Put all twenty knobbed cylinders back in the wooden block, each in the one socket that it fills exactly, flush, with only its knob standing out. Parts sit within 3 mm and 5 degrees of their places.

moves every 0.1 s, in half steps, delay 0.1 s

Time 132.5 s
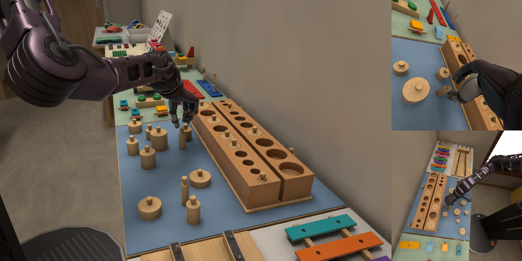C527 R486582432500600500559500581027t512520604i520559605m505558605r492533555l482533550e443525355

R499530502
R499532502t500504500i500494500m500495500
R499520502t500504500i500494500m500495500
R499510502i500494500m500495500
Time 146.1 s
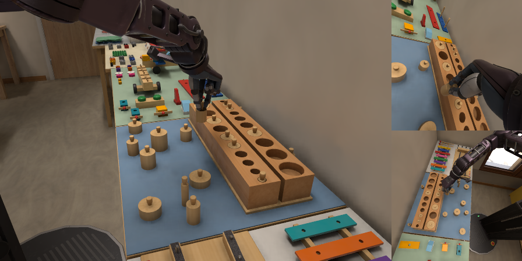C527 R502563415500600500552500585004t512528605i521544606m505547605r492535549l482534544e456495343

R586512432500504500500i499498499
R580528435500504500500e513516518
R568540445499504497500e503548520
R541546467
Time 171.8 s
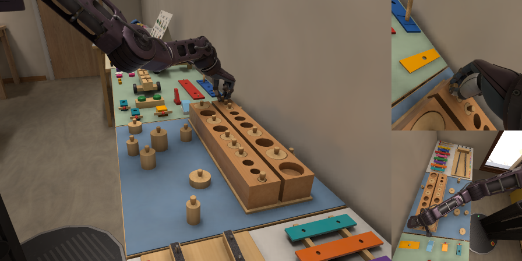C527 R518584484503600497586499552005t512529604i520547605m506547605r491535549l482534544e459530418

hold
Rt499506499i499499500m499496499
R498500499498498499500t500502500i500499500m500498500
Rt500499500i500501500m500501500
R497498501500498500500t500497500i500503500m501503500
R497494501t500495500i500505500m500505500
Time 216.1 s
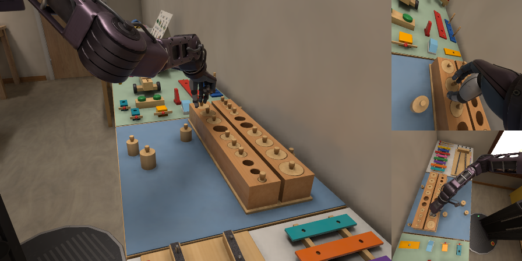C527 R497576453502600500541499591028t513519605i520559605m506560605r491534552l482533547e462521372

R447540464498470504500l501500501
R467546477499482502500r500500502l500500501
R485542490499492502500l500500501
R494526499r500500501l500500501
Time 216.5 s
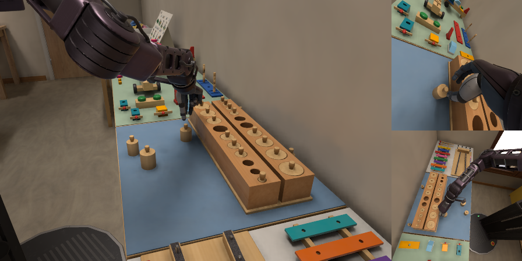C527 R488584446500600500525500597027t513519605i520559605m505559605r491534554l482533548e461517365

Rr500499501l500500501
hold
Rl501500501
Rl501500501
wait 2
R499516502t500505500i500496500m500495500
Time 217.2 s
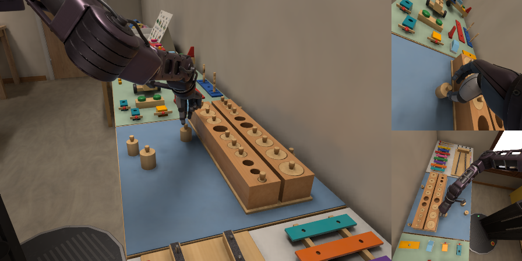C527 R488586446500600500524500597027t513519605i520559605m505559605r491533556l482533550e461519366

R499530502
R499530502t500505500i500496500m500495500
R499520502t500505500i500496500m500495500
R499510502t500504500i500496500m500495500
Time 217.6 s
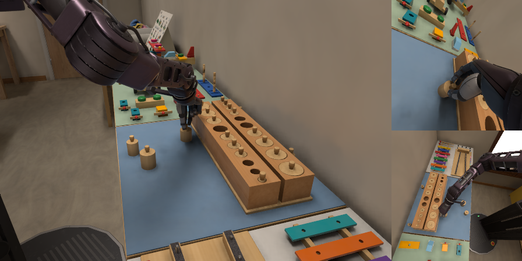C527 R488591446500600500524500597018t513524605i520555605m505554605r491533556l482533550e460521367

Rt499504500i500496500m500495500
Rt499505500i500496500m500495500
Rt500505500i500496500m500495500
Rt500501500i500496500m500499500
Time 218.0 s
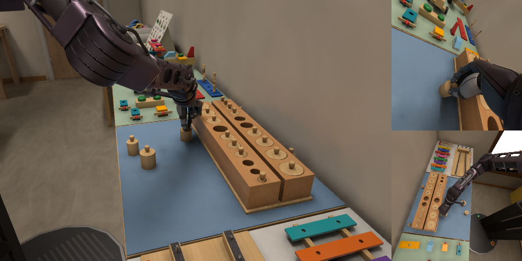C527 R488592446500600500524500597008t512529605i520550605m505549606r491533556l482533550e460521368

Rt500500499i500495500
Rt500502499i499498500m500498499
Rt501508498i499499499m500496498r500500499
Rt501510497m500495498r500500497l500500498
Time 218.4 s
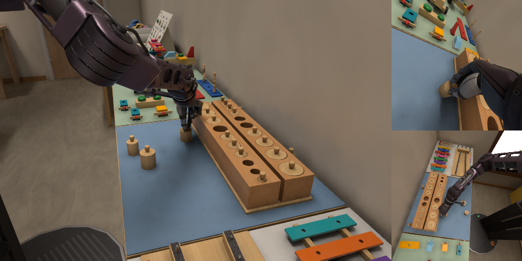C527 R488592446500600500524500597007t512528605i520547606m506548606r491533556l482533550e460521368

Rt501510498
R497496501t500508498i499497499
R498478499r500500498l501500498
R500456500m499495498r500500498
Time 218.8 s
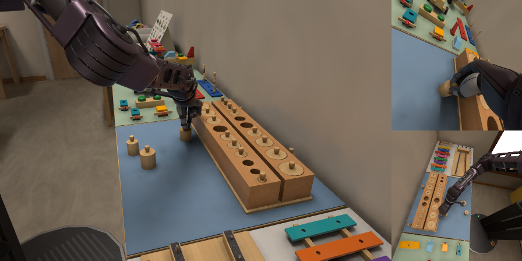C527 R488591446500600500524500597006t513530605i520549605m506548606r491533553l482533548e460521368

R506428501
R514406498500504500500r500501498l500500498
R532398494500508500500t500508498
R550406490500512500500r500501498
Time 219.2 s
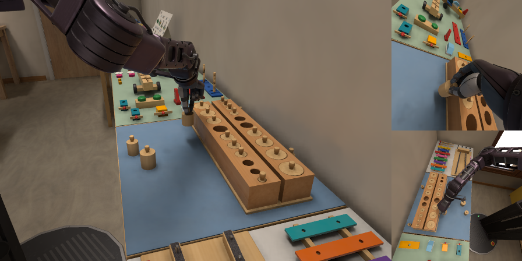C527 R491576446500600500526500597005t513530605i520549605m505548606r492534551l482533546e463515364

R575434484500518500500t500509497i499496499m500495498r500501498l500501499
R593468480500522500500t499510497l500501499
R605498479500524500500r500501498l500501499
R607516478500524500500i500495498l500501499
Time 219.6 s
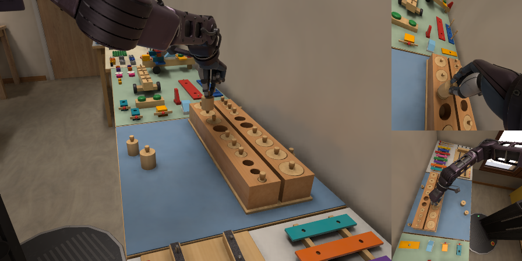C527 R507564442500600500538500592005t513531605i520549606m505548606r492535549l482534544e468507363

R605528479500524500500
R598532480499522497500
R571530484499518497500
R543526490499512497500
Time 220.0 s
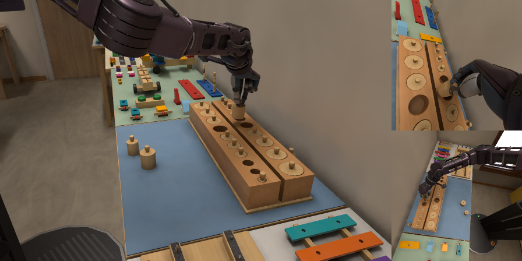C527 R528570438499600500553500585005t512530605i520547605m505548606r492535548l482535543e470511371

R518516496
hold
hold
hold
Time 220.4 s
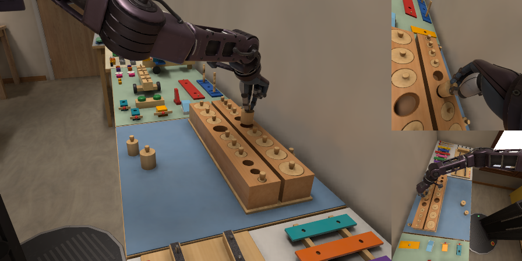C527 R532573437500600500556500583005t512530605i520547605m505548606r492535548l482535543e471513376

hold
R499500502
R499502502499500497500
R496506503498500495500
R497510501
